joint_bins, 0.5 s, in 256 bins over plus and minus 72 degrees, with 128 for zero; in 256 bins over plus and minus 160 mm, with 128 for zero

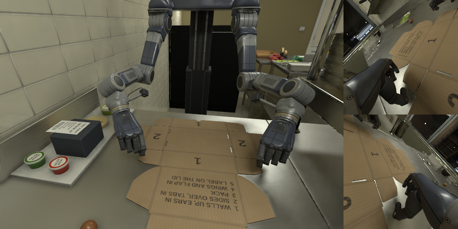R joints 11 46 -12 48 43 -63 -52, 675 -157 26, 10 9 -99, 73 67 14, 30, tips 16 16 107, 16 78 107, 6 44 74, -10 40 66, -22 39 60. L joints 12 40 1 57 32 -65 -49, 658 231 26, 12 -7 -99, -85 50 -14, 29, tips 16 -16 107, 16 -77 108, 6 -44 74, -10 -40 66, -22 -39 59. Torso joints 689. Base. Camera 1102 37 404, -87 -16 -46, -18 98 0

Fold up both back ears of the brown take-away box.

125 128 129 120 130 135 124 81 128 128 128 128 128 128 128 128 128 128 128 128 128 128 128 127 128 128 120 130 135 123 78 128 128 128 128 128 128 128 128 128 128 128 128 128 128 128 128 128 128 128
